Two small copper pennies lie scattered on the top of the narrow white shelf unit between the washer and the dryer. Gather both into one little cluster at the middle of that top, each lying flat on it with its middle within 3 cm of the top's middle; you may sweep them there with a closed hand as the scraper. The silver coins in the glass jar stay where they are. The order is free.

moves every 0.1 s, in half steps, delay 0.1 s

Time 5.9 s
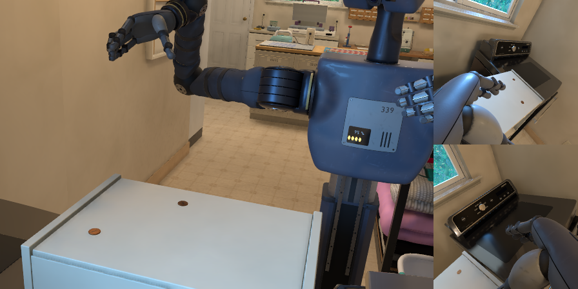C519 R470532480507558419401494487096t515488623i521606624m504606625r487607622l472604602e491565578 L588531422433546558567503574096t515512623i521394624m504394625r487393622l472396602e671583414

hold
Rt507504501i500503499m500501500
Rt537527501i501509496m500509499r500504499
Rt557557487i503525486m500522495r499513495l497504497
Rt549581466i505530479m500538483r497528485l494509493
Rt509586453i504527478m500535479r496530480l490516486
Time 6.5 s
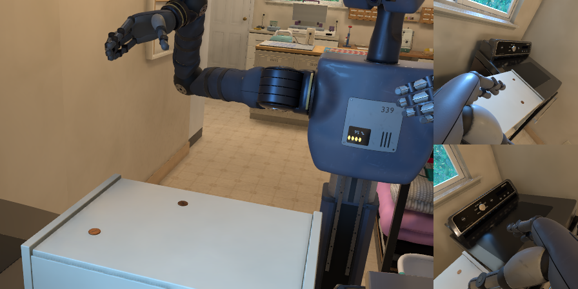C519 R470532480507558419401494487088t553514623i522616620m504617624r487612620l471605602e491565578 L588531422433546558567503574096t515512623i521394624m504394625r487393622l472396602e671583415

Rt486560464l491516485
Rt480531481i501505495r498509492l495508492
Rt488509496i499500500m501500500l498502497
Rt495494506i493477517m500474518r500489509l499499501
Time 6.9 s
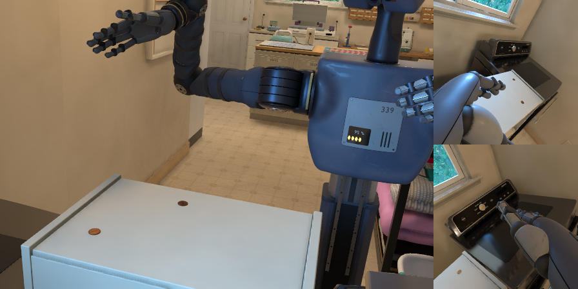C519 R470532480507558419401494487029t561601575i526639603m504652603r483643600l462619590e491565578 L588531422433546558567503574096t515512623i521394624m504394625r487393622l472396602e671583415

Rt493478513i490443526m500427519r502446521l502476513
Rt484464511i494423518m501402483r506408496l510438506
Rt471457501i498440505m502426453r507417456l515426476
Rt472464495i500469497m502468458r503456448l511451456
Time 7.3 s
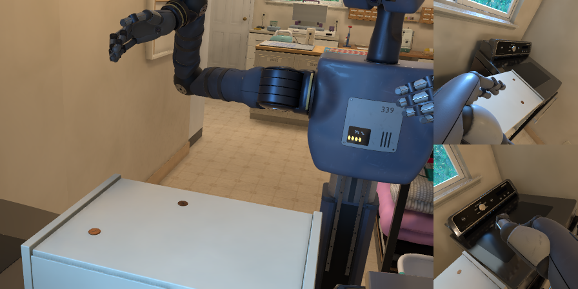C519 R470532480507558419401494487000t550582588i516584629m504576620r487584619l466588605e491565578 L588531422433546558567503574096t515512623i521394624m504394625r487393622l472396602e671583415

Rt481477496i500491498
Rt492492496i500496499m500498493l503499486
R500500500t497497496i501496499r500500497l501500496
R505504495501496504500t499499497i501496499m500500497
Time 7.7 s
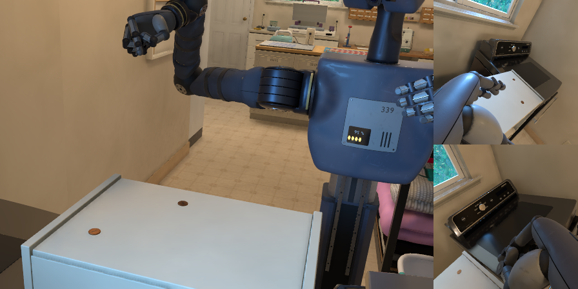C519 R470532480507558419401494487000t523546584i517552626m506544577r490540568l477539562e491565578 L588531422433546558567503574096t515512623i521394624m504394625r487393622l472396602e671583415

R510512483503490510500t499499498
R518520472506484517500t498500499
R525526463507480521500
R530528458509476525500t499500500
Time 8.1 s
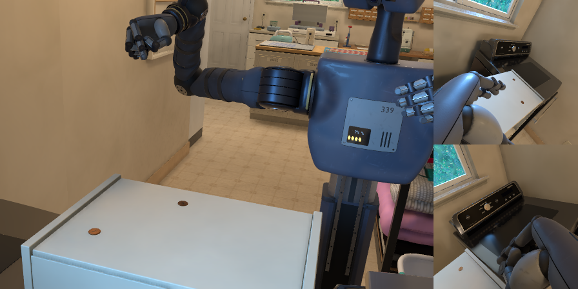C519 R472535477508561421403487480000t522544581i518548625m506543574r490540566l478539560e491565579 L588531422433546558567503574096t515512623i521394624m504394625r487393622l472396602e671583415

R530530456509474525500
R529532456509474525500
R529532456509474525500
R528532458506474527500
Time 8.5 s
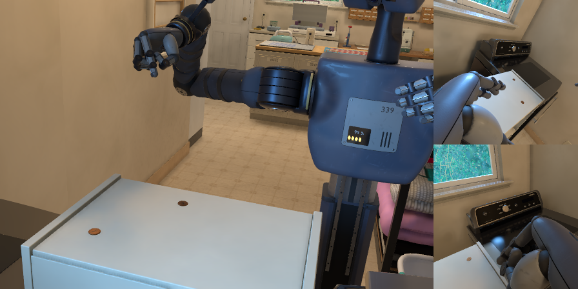C519 R480542467510568428414469459000t521545581i518548625m506543574r490540566l478539560e490565577 L588531422433546558567503574096t515512623i521394624m504394625r487393622l472396602e671583415

R528532458506474527500
R526534457509476525500e484494484
R527534455509476525500e480492481
R525536455509474525500e481490479
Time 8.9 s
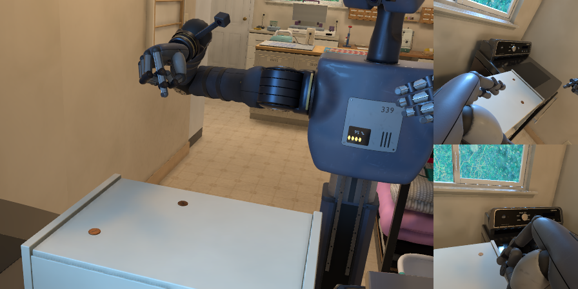C519 R486550458509574434431457442000t521545581i518548625m506543574r490540566l478539560e487563574 L588531422433546558567503574096t515512623i521394624m504394625r487393622l472396602e671583414

R522538457509474525500e481490477
R522538459508476527500
R522538459506476527500
R520540458507474525500
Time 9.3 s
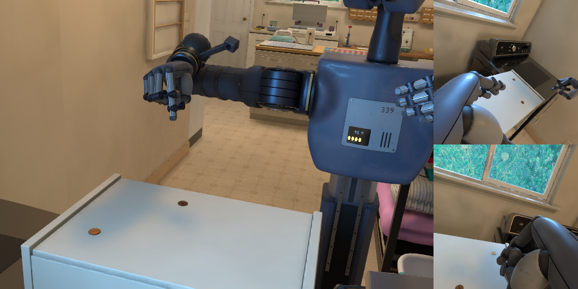C519 R490557450506579439450450429000t521545581i518548625m506543574r490540566l478539560e483561570 L588531422433546558567503574096t515512623i521394624m504394625r487393622l472396602e671583414

R518540458509474525500
R516542460509476525500
R514544462509476525500
R511544463507478523500
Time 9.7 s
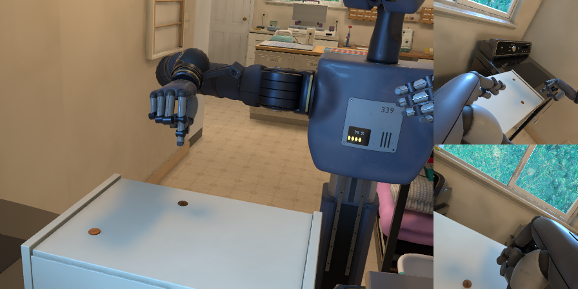C519 R494566441501584445475447419000t521545581i518548625m506543574r490540566l478539560e479558563 L588531422433546558567503574096t515512623i521394624m504394625r487393622l472396602e671583414

R509542467505482519500
R504538472502488512500
R501536478501496504500
R500524486
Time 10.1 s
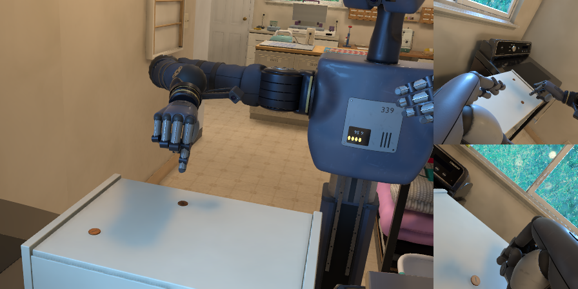C519 R496577433496586448495448415000t521545581i518548625m506543574r490540566l478539560e475556555 L588531422433546558567503574096t515512623i521394624m504394625r487393622l472396602e671583414

hold
hold
hold
hold
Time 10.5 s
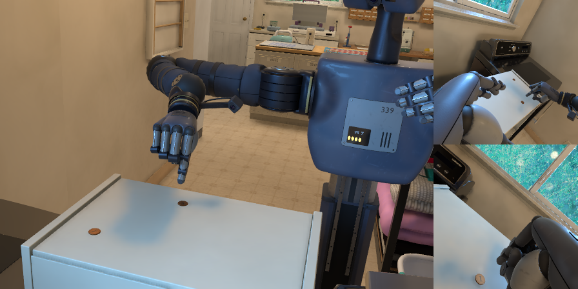C519 R495579432496586449494449414000t521545581i518548625m506543574r490540566l478539560e474556554 L588531422433546558567503574096t515512623i521394624m504394625r487393622l472396602e671583414

R502512502
R503524505
R505534505
R504536503
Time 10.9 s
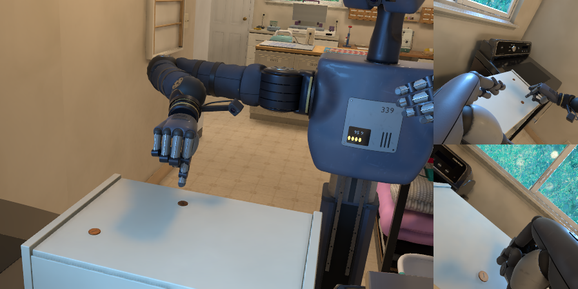C519 R496582432496586449494448415000t521545581i518548625m506543574r490540566l478539560e475556555 L588531422433546558567503574096t515512623i521394624m504394625r487393622l472396602e671583414

R502532502500498500500
R500524500
R500518500
R500512500
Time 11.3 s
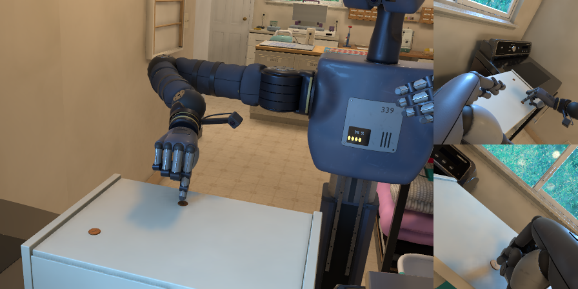C519 R496588432497586449495448414000t521545581i518548625m506543574r490540566l478539560e475556555 L588531422433546558567503574096t515512623i521394624m504394625r487393622l472396602e671583414

R500506500
hold
R500504500
hold
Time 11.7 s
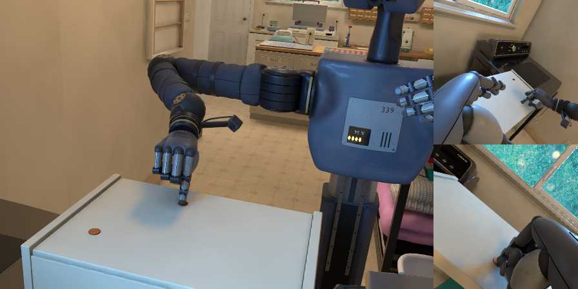C519 R496590433497586448495448415000t521545581i517548625m506543574r490540566l478539560e475556555 L588531422433546558567503574096t515512623i521394624m504394625r487393622l472396602e671583414

Ri499499500
R500504498
R501502496
R501502490
R503502482500498500500
R504502472500494500500
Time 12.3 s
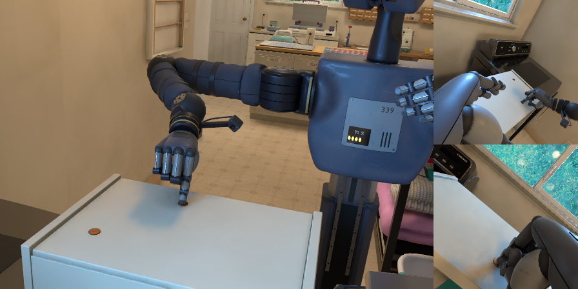C519 R497589432497586448495448415000t521544581i517547624m506543574r490540566l478539560e474556554 L588531422433546558567503574096t515512623i521394624m504394625r487393622l472396602e671584414

R505502462502492500500
R509504453502492500500
R509504449500492500500i499502500
R509502449500492500500
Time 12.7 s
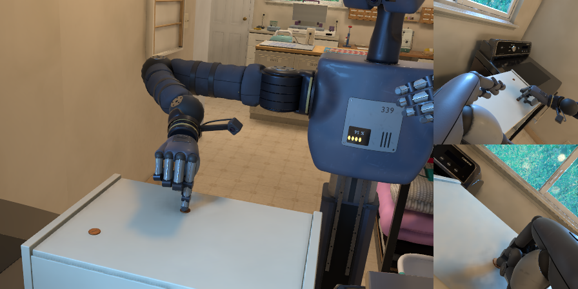C519 R498589424499586449499449414000t521544580i517546624m506543574r490540566l478539560e471556545 L588531422433546558567503574096t515512623i521394624m504394625r487393622l472396602e671583414

R509502451500494500500
R508504459500494500500i499503501
R504504470
R502502484500498500500i499503501
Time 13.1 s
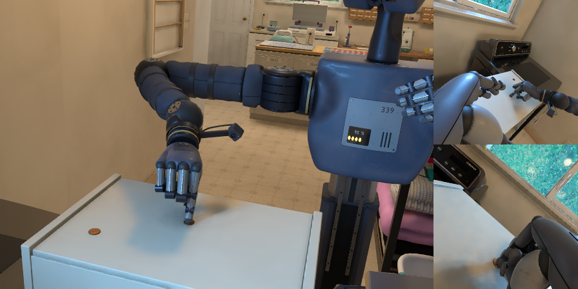C519 R500590414502586449504448414000t521544580i517547624m506543574r490540566l478539560e469556533 L588531422433546558567503574096t515512623i521394624m504394625r487393622l472396602e671583414

hold
hold
hold
R500492500
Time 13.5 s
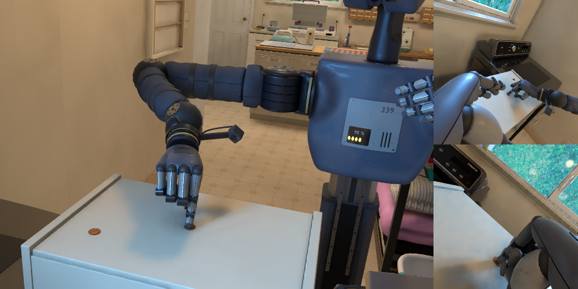C519 R501590412503586448504448414000t521544581i517550625m506543574r490540566l478539560e468556533 L588531422433546558567503574096t515512623i521394624m504394625r487393622l472396602e671583414

R496482499i500499499
R480472495500504500500
R461468490498508500500i500499500
R437472485498512500500
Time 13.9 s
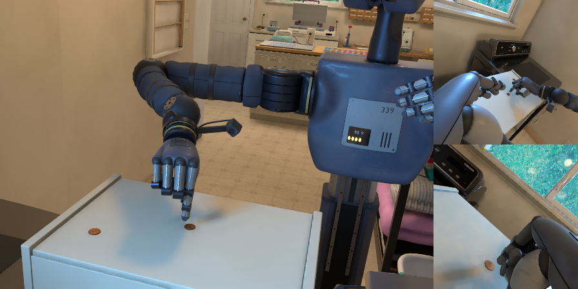C519 R496585411501586448502448415000t521544581i517549624m506543574r490540566l478539560e469555533 L588531422433546558567503574096t515512623i521394624m504394625r487393622l472396602e671583414

R418480482498514502500
R408490479498514502500 L500500500
R408498479496514499500
R416504480496514499500
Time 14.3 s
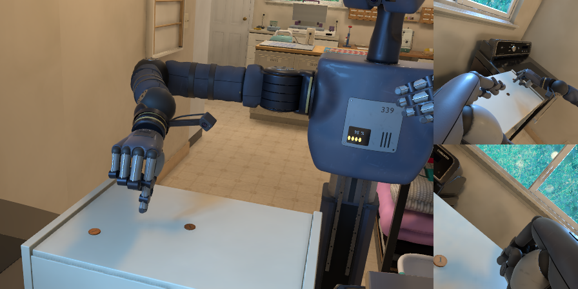C519 R480582407496585447494447415000t521544581i517548625m506543574r490540566l478539560e468555533 L588531422433546558567503574096t515512623i521394624m504394625r487393622l472396602e671583414

R426506483498512502500e498492488 Le502500500
R443506488498510502500
R459502490
R478504495500504500500
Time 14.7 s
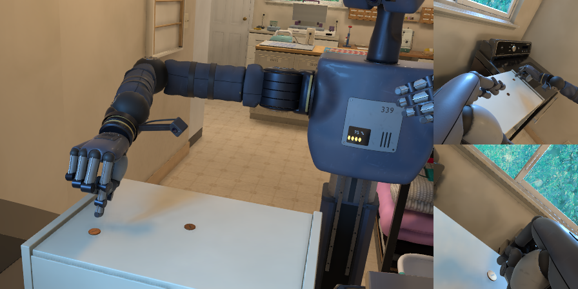C519 R465583404492584446488445417000t521544581i517548625m506543574r490540566l478539560e468554530 L588531422433546558567503574096t515512623i521394624m504394625r487393622l472396602e672583414

hold
hold
R502500502
R502502502
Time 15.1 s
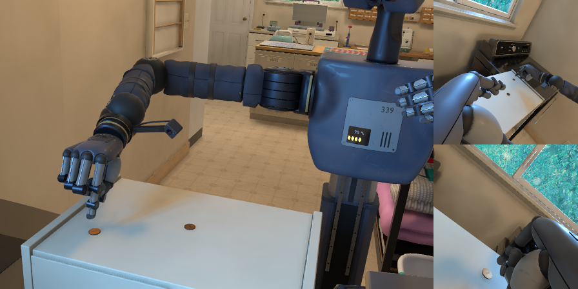C519 R463583403491584446487445417000t521544581i517548625m506543574r490540566l478539560e468554530 L588531422433546558567503574096t515512623i521394624m504394625r487393622l472396602e672583414

R502512502
R502522502
R500524502
R500522500
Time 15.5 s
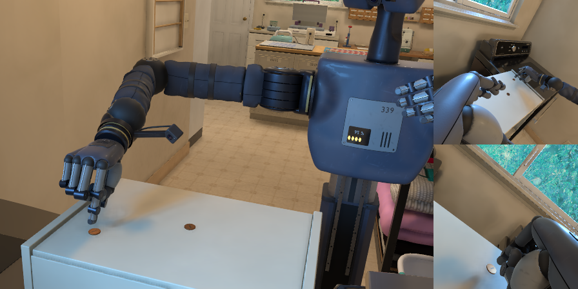C519 R463587404491584446487445417000t521544581i517548625m506543574r490540566l478539560e468555530 L588531422433546558567503574096t515512623i521394624m504394625r487393622l472396602e672583414

R500516500
R500512500
R500506500
hold
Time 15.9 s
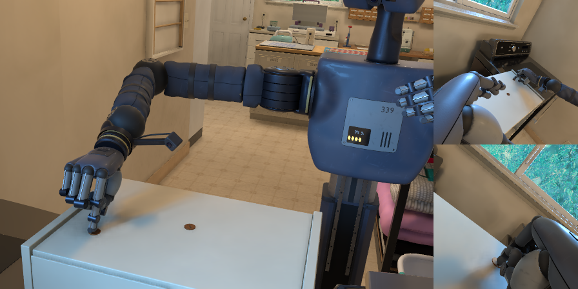C519 R463590404491584446487445417000t521544581i517548625m506543574r490540566l478539560e468555530 L588531422433546558567503574096t515512623i521394624m504394625r487393622l472396602e672583414

R500504500
hold
R502502500
R508502499500498500500
R518502501500496500500i500498499
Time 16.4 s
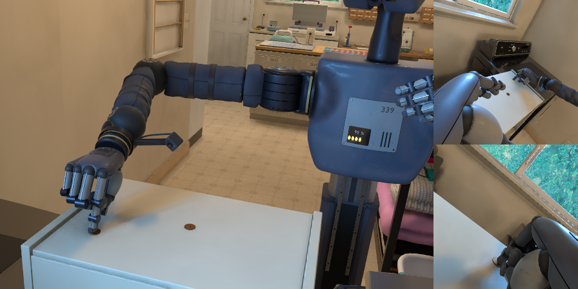C519 R464590404491584446487445417000t521544581i517549625m506544574r490540566l478539560e468555530 L588531422433546558567503574096t515512623i521394624m504394625r487393622l472396602e672583414

R532502501502494500500
R542502502502494500500i500497499
R550502503502492498500i500498500
R556502502502490498500i500497499
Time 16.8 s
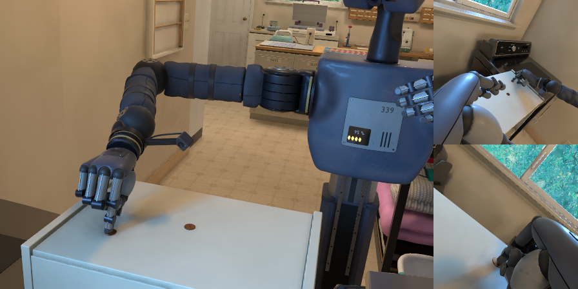C519 R472590405494584446491446416000t521544581i517548625m506543574r490540566l478539560e468556530 L588531422433546558567503574096t515512623i521394624m504394625r487393622l472396602e672583414

R560502502502490500500i500498499
R560502502502490500500
R560502502502490500500i500501500
R560504502502488500500
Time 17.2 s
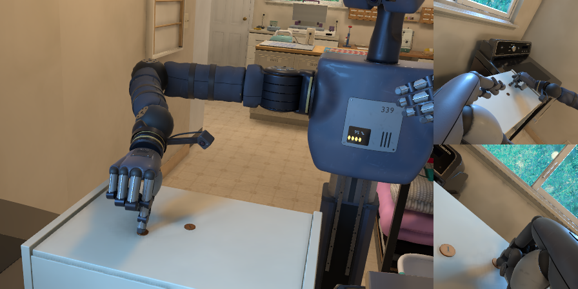C519 R483589405497585447496447416000t521544580i518546624m506543574r490540566l478539560e468556530 L588531422433546558567503574096t515512623i521394624m504394625r487393622l472396602e672583414

R556504502502488498500
R552502501502490498500
R544502502502492500500
R532504501500494500500
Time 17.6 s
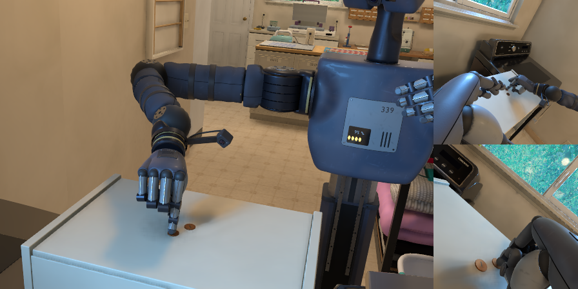C519 R495589406501585448503448415000t521544580i518546624m506543574r490540566l478539560e468556528 L588531422433546558567503574096t515512623i521394624m504394625r487393622l472396602e672583414

R516504500500496500500i500502501
hold
Ri499502501
hold
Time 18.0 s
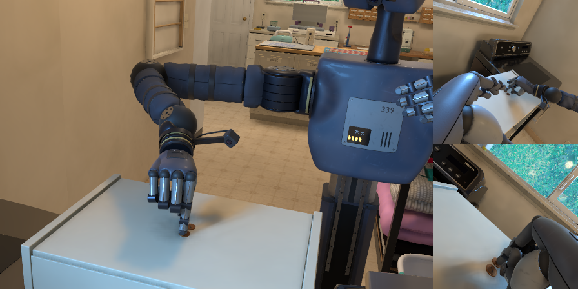C519 R498590406503585448505448415000t521544581i517548625m506543574r490540566l478539560e468556527 L588531422433546558567503574096t515512623i521394624m504394625r487393622l472396602e672583414

R500500498
R500492498
R500482500
R501464510500502500500
R502446527500504500500i500501500
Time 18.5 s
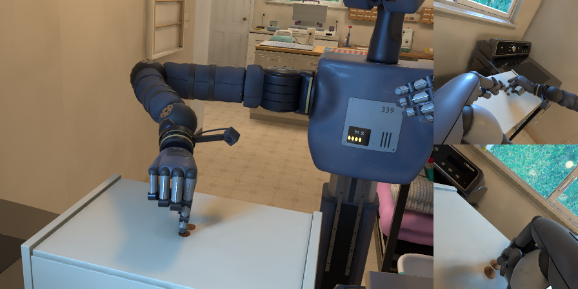C519 R498588406503585448505448415000t521544581i517547624m506543574r490540566l478539560e468556527 L588531422433546558567503574096t515512623i521394624m504394625r487393622l472396602e672583414

R503432547500506500500
R505424565500508500500
R505428577500508500500i500502501
R507434582502508500500i500502501
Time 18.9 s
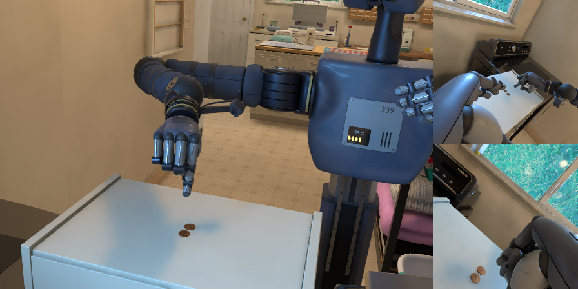C519 R499572417500585448500448415000t521544580i518546624m506544574r490540566l478539560e470555540 L588531422433546558567503574096t515512623i521394624m504394625r487393622l472396602e672583415

R506444584502508500500
R505452579502508500500e522518562
R505464565e520522545
R503476547500504498500
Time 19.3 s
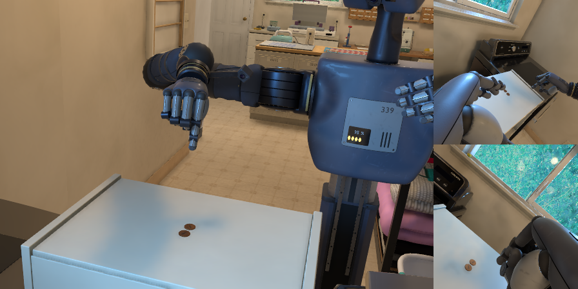C519 R500561435496586448495448415000t521544581i518548625m506543574r490540566l478539560e474558553 L588531422433546558567503574096t515512623i521394624m504394625r487393622l472396602e672583414

R501488522
R499496506
hold
hold
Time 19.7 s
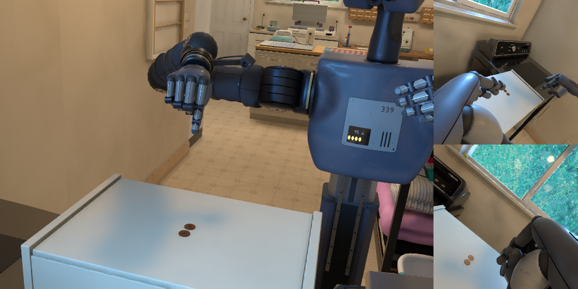C519 R500558440496586448494448415000t521544581i518548625m506544574r490540566l478539560e475559555 L588531422433546558567503574096t515512623i521394624m504394625r487393622l472396602e672583415

hold
Rt500500508i499509502m500500504r500500501
Rt498491529i499527504m499501520r500498513l501498505
Rt496467542i500543503m498529544r499511539l500501526
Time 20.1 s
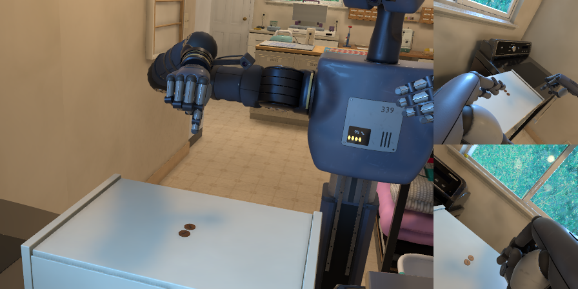C519 R500558440496586448494448415000t521544582i517549625m506543575r490540566l478539560e475559555 L588531422433546558567503574096t515512623i521394624m504394625r487393622l472396602e672583415

Rt495449532i503547498m498555544r498547553l497525546
Rt497456513i503530497m499552526r498564539l493555539
Rt498473500i503519496m500532506r499547515l493560515
Ri502510497m500516500r500524499l498539495
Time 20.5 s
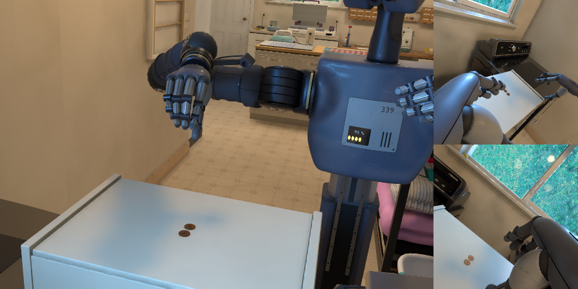C519 R500558439496586448494448415079t516499625i519596627m504591625r488580623l474563608e475559555 L588531422433546558567503574096t515512623i521394624m504394625r487393622l472396602e672583415

Rr500511498l500516493
Rl501507496
Rl501503499
Rl501500500
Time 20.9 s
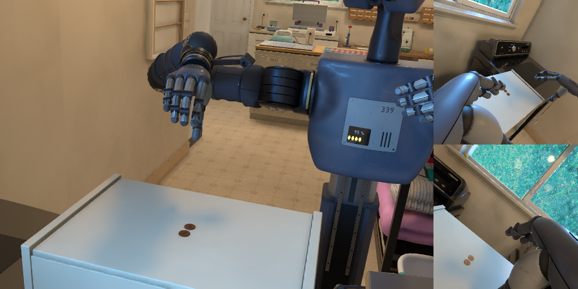C519 R500558439496586448494448415096t515488623i521603625m504606626r488606622l472603603e475559555 L588531422433546558567503574096t515512623i521394624m504394625r487393622l472396602e672583415

Rl500501500
hold
hold
hold
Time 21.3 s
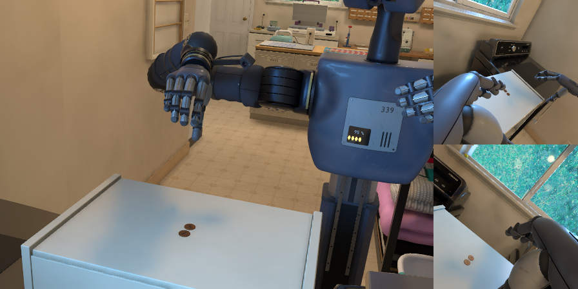C519 R500558439496586448494448415096t515488623i521603625m504606626r488607622l472603603e475559555 L588531422433546558567503574096t515512623i521394624m504394625r487393622l472396602e672583415

hold
hold
hold
hold
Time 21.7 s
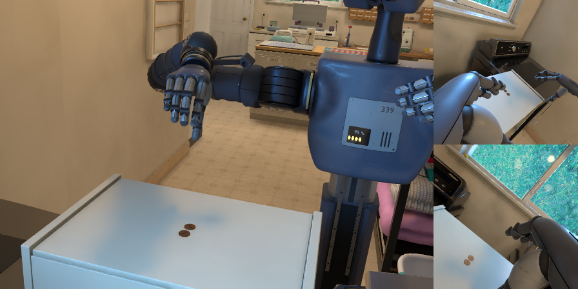C519 R500558439496586448494448415096t515488623i521603625m504606626r488607622l472603603e475559555 L588531422433546558567503574096t515512623i521394624m504394625r487393622l472396602e672583415

hold
hold
hold
hold
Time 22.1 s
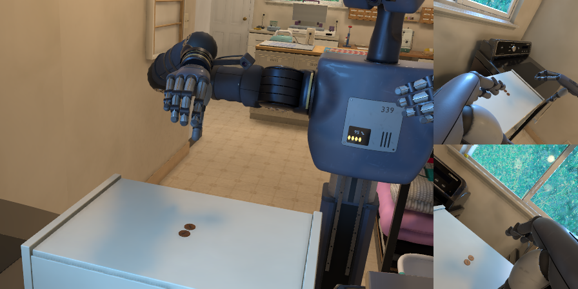C519 R500558439496586448494448415096t515488623i521603625m504606626r488607622l472603603e475559555 L588531422433546558567503574096t515512623i521394624m504394625r487393622l472396602e672583415

done
